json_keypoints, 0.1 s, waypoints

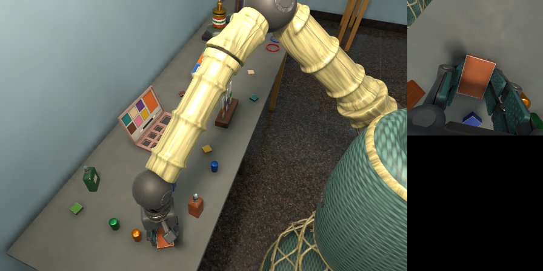R 606 228 24, 0 -1 -100, 88 47 0, 45. Camera 395 515 795, 21 -64 -74, -95 -31 0
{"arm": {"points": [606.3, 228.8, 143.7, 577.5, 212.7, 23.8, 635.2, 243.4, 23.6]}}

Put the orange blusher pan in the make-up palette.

{"arm": {"points": [606.1, 228.7, 144.7, 580.3, 214.2, 24.7, 632.2, 241.9, 24.6]}}
